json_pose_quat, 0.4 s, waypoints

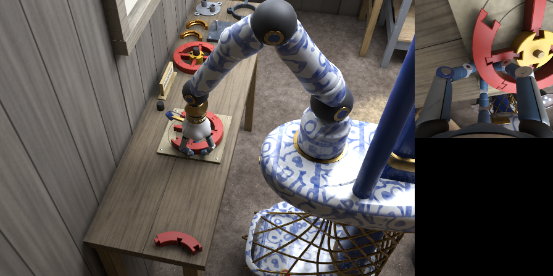R 430 52 31, 4 -3 -100, -67 -75 0, 31, tips 0 -21 146, 23 14 147, -20 11 145. Base. Camera 173 880 1047, 17 -65 -74, -97 -24 -2
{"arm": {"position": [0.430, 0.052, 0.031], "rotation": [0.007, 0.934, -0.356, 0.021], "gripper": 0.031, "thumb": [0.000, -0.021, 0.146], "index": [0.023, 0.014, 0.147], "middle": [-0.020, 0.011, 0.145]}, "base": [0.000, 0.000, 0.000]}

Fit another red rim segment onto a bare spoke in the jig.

{"arm": {"position": [0.430, 0.052, 0.032], "rotation": [0.007, 0.934, -0.357, 0.022], "gripper": 0.032, "thumb": [0.000, -0.022, 0.146], "index": [0.024, 0.014, 0.147], "middle": [-0.021, 0.012, 0.146]}}
